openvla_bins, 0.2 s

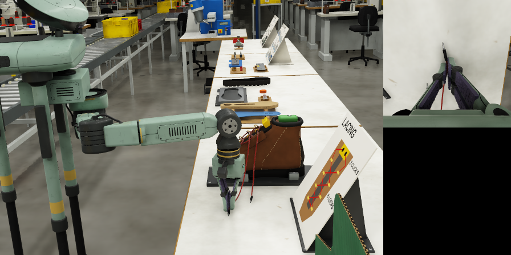R 111 221 1420, 5 95 29, -95 -5 31, 2. Base. Camera 647, -5 -96 -29

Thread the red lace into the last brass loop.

127 119 126 128 121 126 0 128 128 128
